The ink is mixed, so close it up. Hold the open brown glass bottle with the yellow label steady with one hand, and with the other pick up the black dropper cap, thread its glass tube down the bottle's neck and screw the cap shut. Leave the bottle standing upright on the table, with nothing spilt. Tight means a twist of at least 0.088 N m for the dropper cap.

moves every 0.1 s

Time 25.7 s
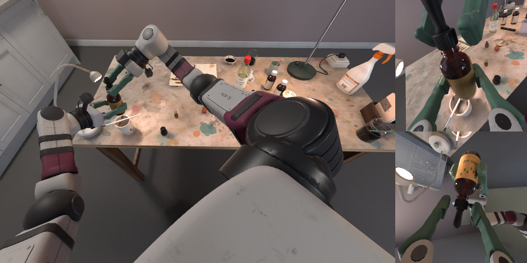C558 R421596355427553457548496413046e501581336 L421616357548537580585503447043e426589259

R500502499511499480500
R500501499512499480500
R500500499512496482500
R501500500512492484500
R501500499512487486500
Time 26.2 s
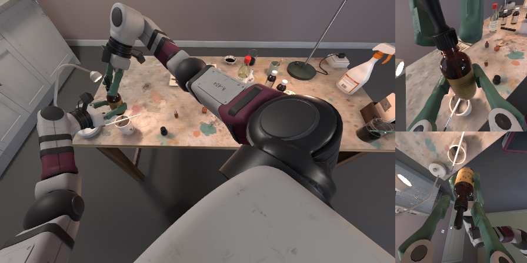C558 R421597355454583468555499417046e493569337 L421616357548537580585503447043e426589259

R501500499512484487500
R501500499513484488500
R501500499514484489500
R501500500514484491500
R500499500514484492500
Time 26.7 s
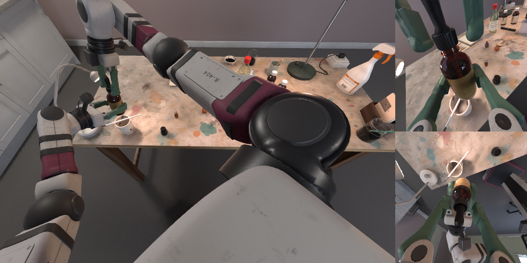C558 R421598355481596480578503438046e482555333 L421616357548536580585503447043e426589259

R501499501512487493500
R501500500509490495500
R500500500506485499500
R500500500504478502500
R500499500504469503500
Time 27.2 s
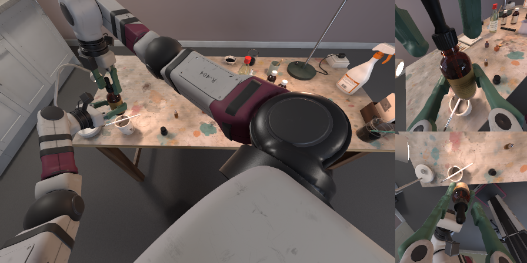C558 R421598355489599490595507469046e479553331 L421616357548537580585503447043e426589259

R500500500504462504500
R500500499504460504500
R500499499505460504500
R500499500504466504500
R501500500503474503500
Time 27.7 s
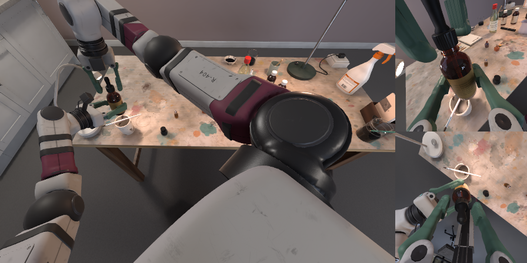C558 R421597355489599490592514538046e478553331 L421616357548536580585503447043e426589259

R501500500501486502500
hold
R500499500500499500500
hold
hold
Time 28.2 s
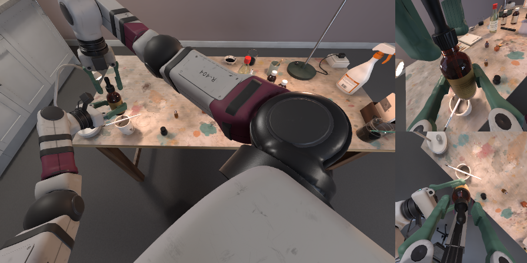C558 R421597355489599489588515546046e478552331 L421616357548537580585503447043e426589259

hold
hold
hold
hold
hold
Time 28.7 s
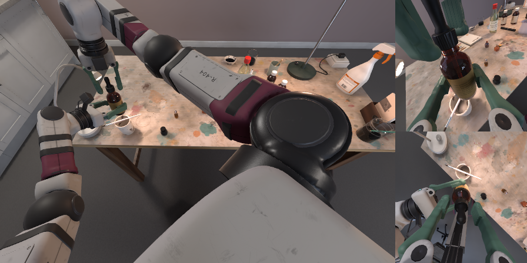C558 R421597355489599489588515546046e478553331 L421616357548537580585503447043e426589259

hold
hold
hold
R500500499500500500475
hold
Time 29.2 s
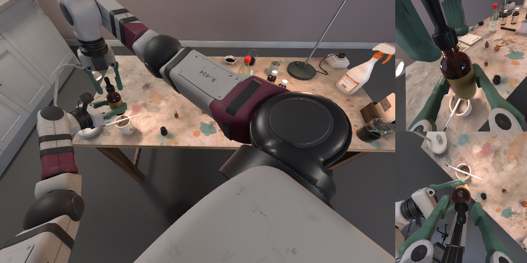C558 R421598355489599489588515546046e478553331 L421616357548537580585503447043e426589259

hold
hold
hold
hold
hold
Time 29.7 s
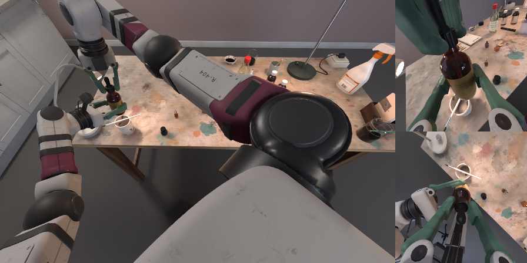C558 R421598355489599489588514546026e478553331 L421616357548536580585503447043e426589259

hold
hold
R500499500500500500494
R500499500500502500500
R500499500499512499500
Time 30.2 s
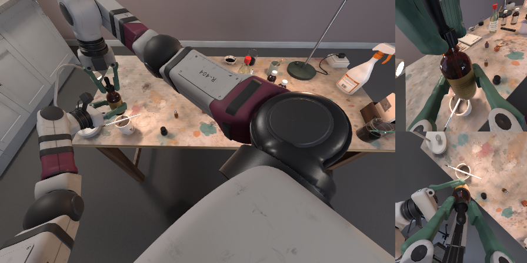C558 R421598355489599489590514542025e478552331 L421616357548536580585503447043e426588259

R500500500498525498500
R500500500496538496500
R501500499495547495500
R500499499495550495500
R500500499494551495500
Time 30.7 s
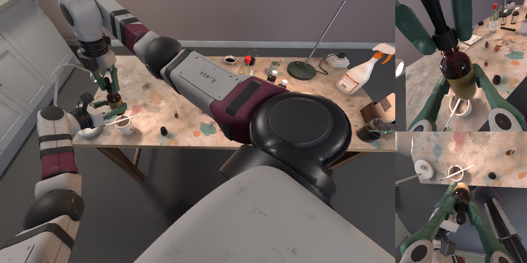C558 R421598355489599490593506463025e479553331 L421616357548537580585504447043e426589259

R500500500494551495500
R500500500494551495500
R501499500494551494500
R501499499494552494500
R500500499495552495500
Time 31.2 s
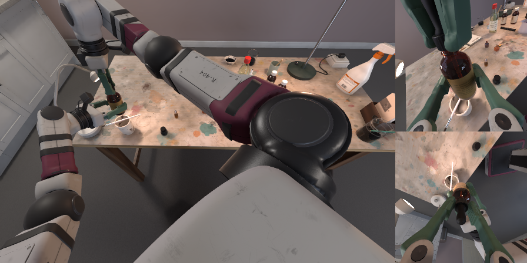C558 R421598355489599490520492402025e479553331 L422616357548537580585504447043e426589259

R500500499495550495500
R500500499495543495500
R500500499496534496511
R501499499497520498500
hold
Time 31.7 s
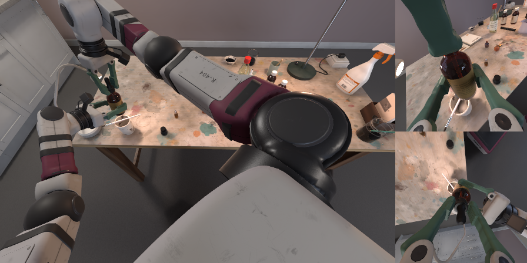C558 R421598355489599489459486410028e479553331 L421616357548537580585504447043e426589259

hold
R500500500
hold
R500500500501499500500
R500500499502488501500
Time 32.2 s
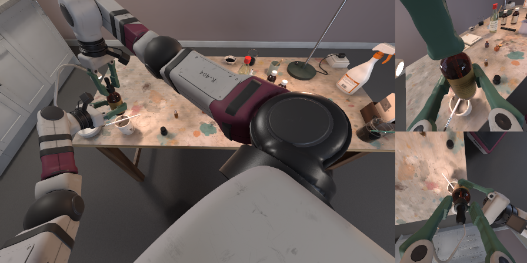C558 R421598355489599490462486408036e479553331 L421616357548537580585503447043e426589259

R501500499503475503500
R501499500504463504500
R501499500505453505500
R500499500505449506500
R500500499506449505500
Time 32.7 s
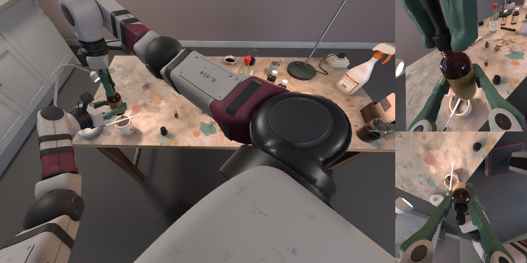C558 R421598355489599489542495409036e479553331 L421616357548537580585503447043e426589259

R500500499506449505500
R500500499506449506500
R500499500506449506500
R500500500505449505500
R500499500505449505500
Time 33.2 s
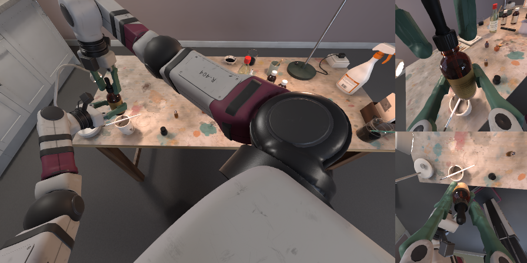C558 R421598355489599489598509485036e478553331 L421616357548537580585503447043e426589259

R500499500506449506500
R501500500506449506500
R501500499506449506500
R500499499506449506500
R500500500506449505500
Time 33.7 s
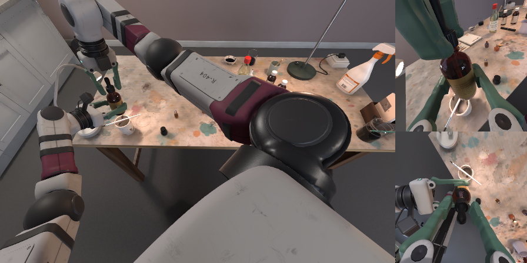C558 R421598355489599490565515574036e479554331 L421616357548537580585503447043e426589259

R500500500506449505500
R500499499505448505500
R500499499505449505500
R500500500506449506500
R501500500506449506500
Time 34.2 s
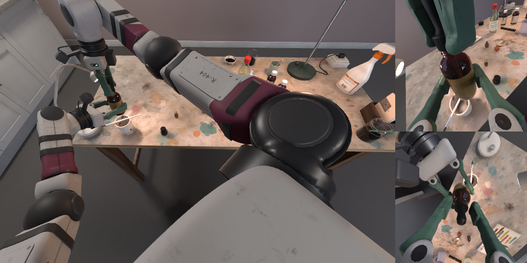C558 R421598355489599490472507596036e479553331 L421616357548537580585503447043e426589259

R501500500506449505500
R500500499505449505500
R500499499505449505500
R500499499506449506500
R501500500506449506500
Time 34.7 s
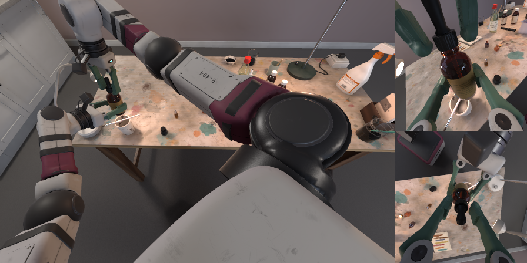C558 R421598355489599490405492530036e479554331 L421616357548536580585503447043e426589259

R501500500506449505500
R500499500505450505500
R500499499504456505500
R500500499504466504500
R500500499503481502500
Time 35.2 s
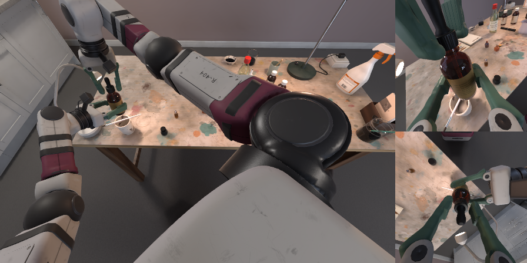C558 R421598355489599490413485453036e479554331 L421616357548537580585503447043e426589259

R500499500501493501500
R501500500500499500500
hold
R500500499
R500500499500500500484
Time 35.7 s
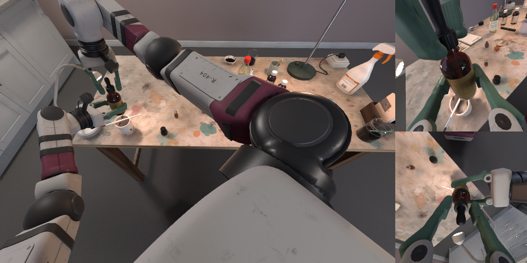C558 R421598355489599490414485451036e479554331 L421616357548537580585503447043e426589259

hold
hold
R500499500
hold
hold
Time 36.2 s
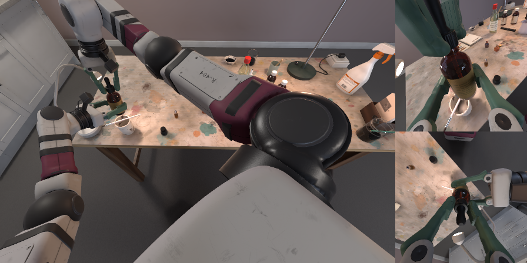C558 R421598355489599489414485451026e479553331 L421616357548536580585503447043e426588259

hold
hold
R500499499500504500500
R500499500498516498500
R500500500497529497500
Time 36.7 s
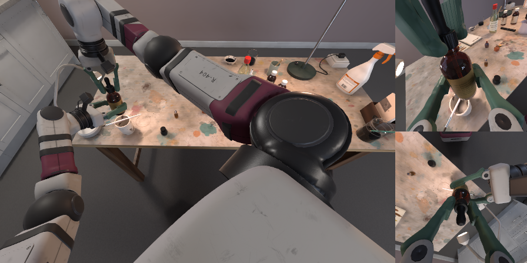C558 R421598355489599489407486466026e478553331 L421616357548537580585503447043e426589259

R500499500496540496500
R501500499495547495500
R501499500495550495500
R500500500494550495500
R500499500494550495500
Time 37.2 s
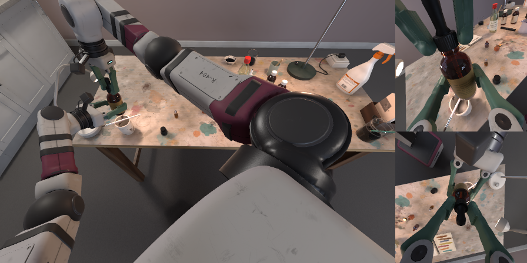C558 R421598355489599489416496554026e478553331 L421616357548537580585503447043e426588259

R500499499494551495500
R500500499494551495500
R501499499494551494500
R501499500494550494500
R501499499495550495500
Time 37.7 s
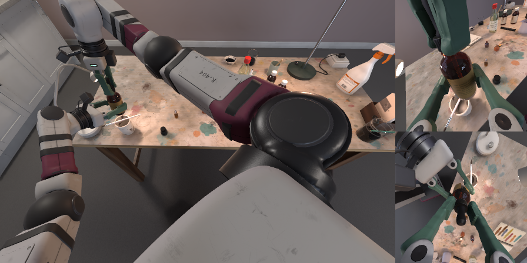C558 R421598355489599490498510599026e478553331 L422616357548537580585504447043e426589259

R501499499495551495500
R500500499494551494500
R500499499494550494500
R500499499494550495500
R501499499494551495500
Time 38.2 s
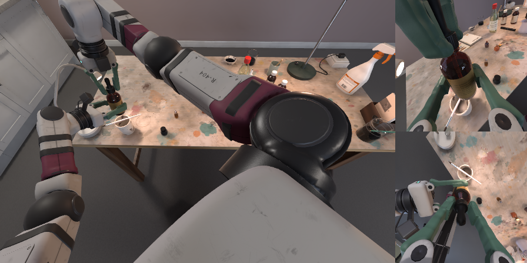C558 R421599355489599490582515556026e478553331 L421616357548537580585504447043e426589259

R501499499494551495500
R501499499494551495500
R500499499494550495500
R500499499494550495500
R500499499494551495500
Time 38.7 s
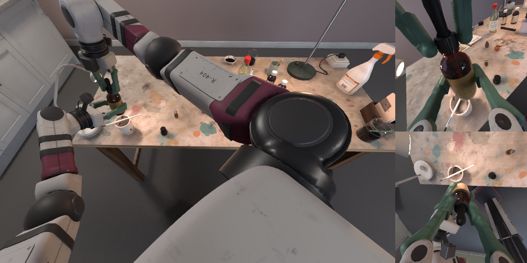C558 R421599355489599490592506462026e479553331 L421616357548536580585504447043e426589259

R500499499494551495500
R500499499495550495500
R500499499495550495500
R500499499495549495500
R500499499495547495500
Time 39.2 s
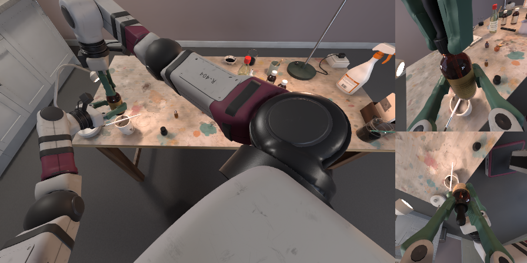C558 R421599355489599490522492403026e479554331 L421616357548536580585504447043e426589259

R500499500495543496500
R500499500496536496500
R500499500497530497500
R500499500498524498500
R500499500498518498500
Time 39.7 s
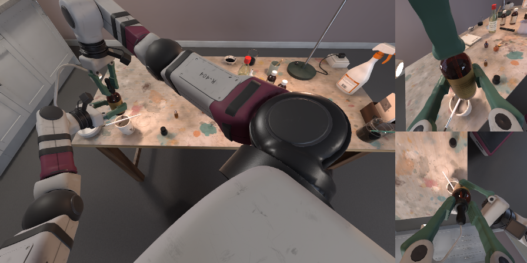C558 R421599355489599490465486407026e479554331 L421616357549537579585503447043e426588259

R501499499499510499500
hold
hold
hold
R500499500
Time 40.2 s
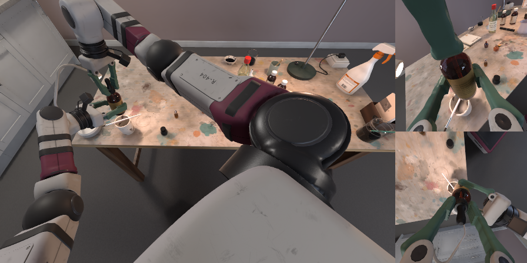C558 R421599355489599490460486409025e479555331 L422616357549536579584504447043e426588259

hold
R500499500500501500513
hold
hold
hold
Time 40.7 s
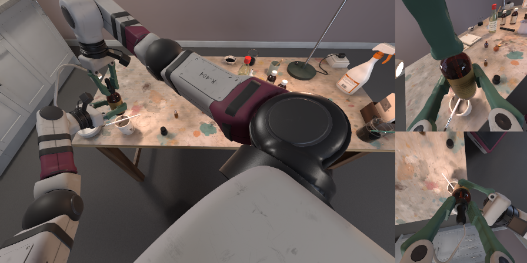C558 R421599355489599490460486409026e479554331 L421616357549537579585503447043e426588259

hold
hold
hold
R500500499501498502500
R500500500503495507500
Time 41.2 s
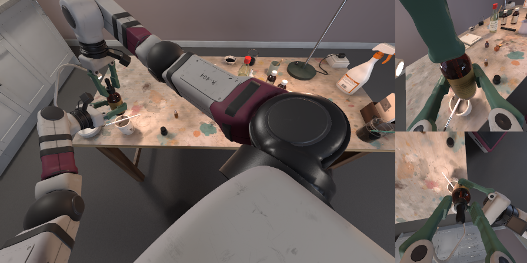C558 R421599355486599491462486409039e479556331 L421616357548537580585503447043e426589259

R500500501505492512500
R500500500507490516500
R500500499507489520500
R499499500506490522500
R498498500506494523500
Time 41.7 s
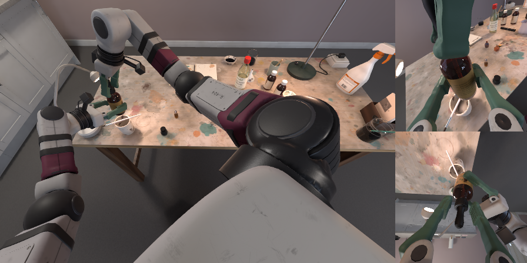C558 R420598356453589498483489402039e492576333 L421616357548537580585503447043e426589259

R498498500505499524500
R499498499503502521500
R500498499502502517474
R500499499501501511500
hold
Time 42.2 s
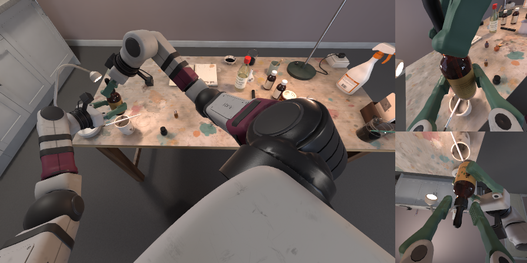C558 R420598355429570504485489402036e505590332 L421616357548537580585503447043e426589259

R499500500
R499500500500500500500
hold
hold
hold
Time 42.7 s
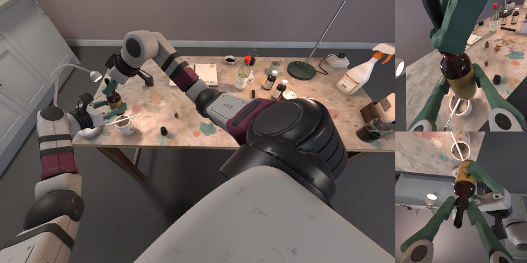C558 R420598356429570504485489402026e506590332 L421616357548536580585503447043e426589259

hold
hold
hold
hold
hold
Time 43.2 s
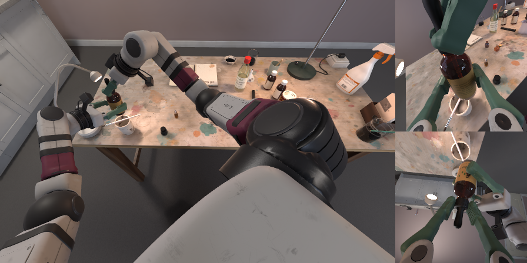C558 R420598356429570504485489402025e505590332 L421616357548536580585503447043e426589259

hold
L501499500500500500517
hold
hold
hold
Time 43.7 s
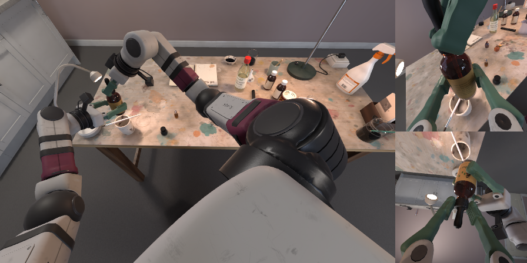C558 R420598356429570504485489402025e505590332 L421616357548536580585503447044e426589259

hold
hold
hold
hold
L499500498
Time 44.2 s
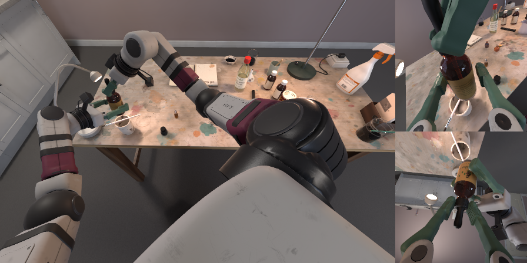C558 R420598356429570503485489402025e505590332 L422616357548536580585503447060e426589259

L498498495
R501500501 L495496491500500500510
R504502505500501500500 L492493486
R508507511501502499500 L489490480
R513512519501503498500 L486487475
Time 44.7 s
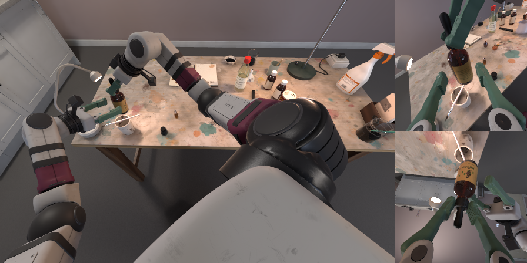C558 R423600359430571505483490402025e507590332 L417612349548537580585503448060e426594254

R517517526501505498500 L485485473
R521521531501506498500 L486485475
R524523533502507498500 L489487479
R525524533502507497500 L493491486
R526525532502507497500 L496494492
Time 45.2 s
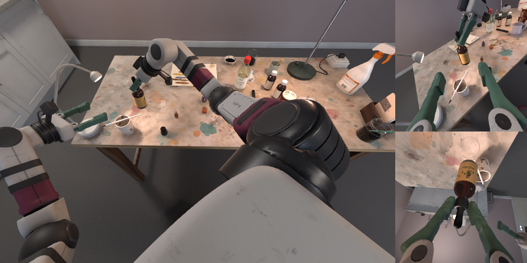C558 R435613377434574515471493404025e516591335 L411605338548537580585503448070e422599246

R526526531502507497500 L498497496
R527528530502507497500
R528528530502507498500
R529529528502507498500
R528529526502507497500
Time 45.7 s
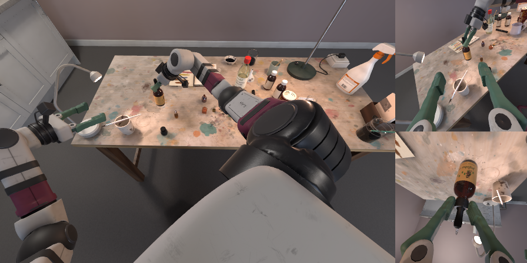C558 R450629393440576525459498409025e523591335 L410605338548537580585503447070e421600245

R525527523502506498500
R520524517502505498500
R514521511501504499500
R507517505
R502512501
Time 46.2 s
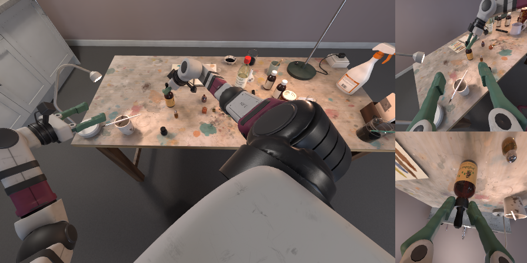C558 R459641400444577530453500412025e523591335 L410605338548537580585503447070e421600245

R500508500
R500504500
hold
R501501499500500499500
hold
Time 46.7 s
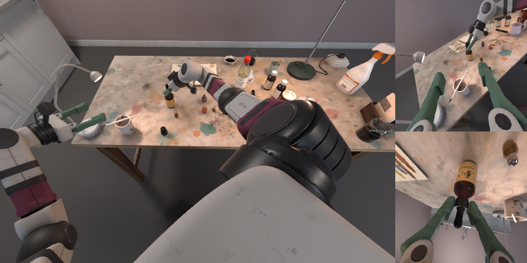C558 R459643401444577531453501412025e523592335 L410605338548536580585503447070e421600246

hold
hold
hold
hold
R500501500500500500513
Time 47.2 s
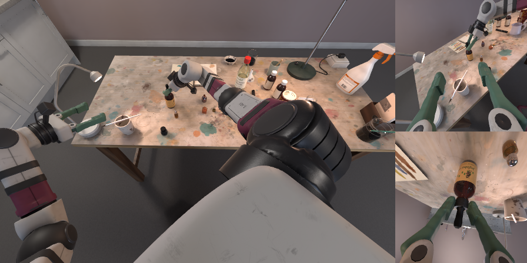C558 R459643401444577531453501412025e523592335 L410605338548536580585503447070e421600246

hold
hold
R500501501
hold
hold
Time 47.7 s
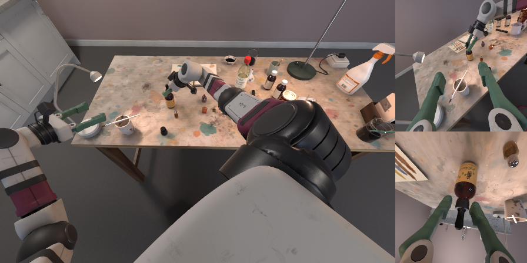C558 R459643401444577531453501412039e523592335 L410605338548536580585503447070e421600245

hold
R501497498
R503493497500500500513
R507488497 L500500500
R510481496
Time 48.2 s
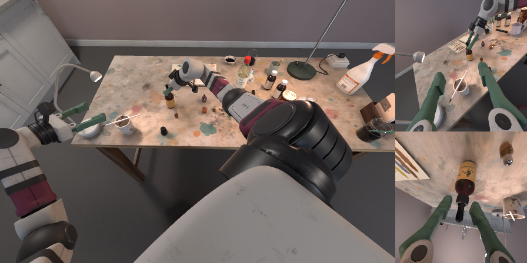C558 R461639400444577531453501412039e526592335 L410605338548536580585503447070e421600246

R513475493
R516469491
R516469491
R514473492
R509480494
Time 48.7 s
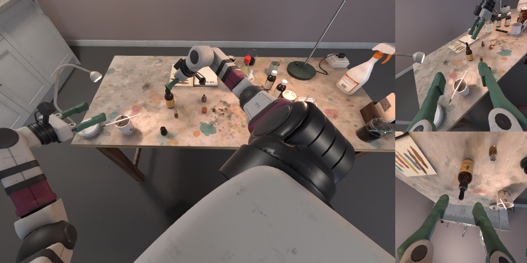C558 R469624395444577531453501412052e539590335 L410605338548536580585503447070e421599246

R505487496
R503494498
hold
hold
hold
